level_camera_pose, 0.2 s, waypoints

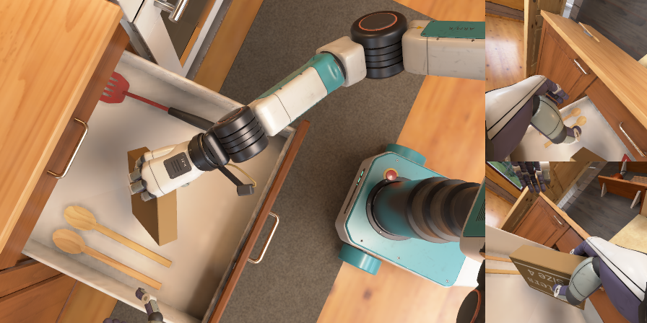R -157 869 25, -44 88 -17, -80 -47 -38, 34, tips 15 17 122, 21 66 123, 4 66 123, -13 65 119, -28 63 108. L -178 766 -173, -47 55 69, 69 -27 68, 60, tips 15 -10 122, 21 -84 123, 4 -85 123, -12 -85 120, -28 -87 105. Camera 1671, 1 100 9, 100 -1 0
R461717256456588483420453462034t500500500i500500500m500500500r500500500l500500500 L456692207453555569569473568060t500500500i500500500m500500500r500500500l500500500

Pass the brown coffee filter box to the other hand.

R462715256460588474415454473020t500520495i500488497m500495499r500498499l500499500 L453691207461551576577473558060t500501500r500499500
